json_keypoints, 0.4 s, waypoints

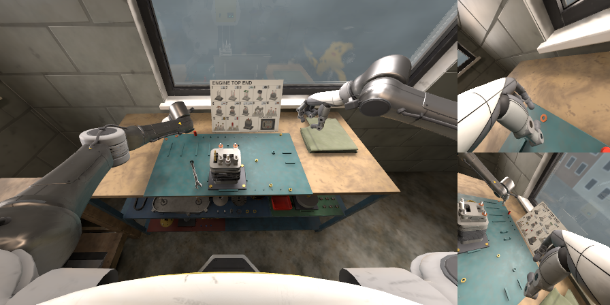R 577 -295 299, 0 0 -100, 82 57 0, 14, tips 16 30 122, 18 72 124, 7 47 80, -11 44 71. L 809 320 43, 2 3 -100, -51 -86 -4, 14, tips 16 -30 122, 18 -72 124, 6 -47 80, -11 -44 72. Base. Head 0 50. Camera 134 -1 668, 64 0 -77, 0 -100 0
{"right": {"points": [577.4, -294.9, 418.7, 563.1, -304.6, 298.7, 590.9, -285.2, 298.6], "thumb": [16.2, 29.6, 122.0], "index": [17.7, 72.1, 123.8], "middle": [7.2, 47.4, 80.3], "ring": [-10.8, 43.6, 71.2]}, "left": {"points": [806.6, 316.3, 162.8, 800.1, 305.9, 42.3, 817.1, 334.8, 43.6], "thumb": [16.2, -29.7, 122.4], "index": [17.7, -71.7, 123.7], "middle": [6.3, -47.2, 80.0], "ring": [-11.0, -43.5, 71.9]}, "base": [0.0, 0.0, 0.000], "head": [-0.002, 0.873]}

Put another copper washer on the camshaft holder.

{"right": {"points": [577.4, -295.0, 418.6, 563.0, -304.8, 298.7, 590.9, -285.5, 298.6], "thumb": [15.8, 29.7, 122.0], "index": [17.7, 72.0, 123.7], "middle": [7.1, 47.5, 79.6], "ring": [-10.8, 43.6, 71.3]}, "left": {"points": [814.1, 317.5, 127.8, 807.6, 307.2, 7.3, 824.5, 335.9, 8.5], "thumb": [15.9, -29.7, 121.9], "index": [17.4, -71.4, 123.3], "middle": [6.2, -47.3, 80.2], "ring": [-11.0, -43.6, 72.1]}, "base": [0.0, 0.1, 0.000]}
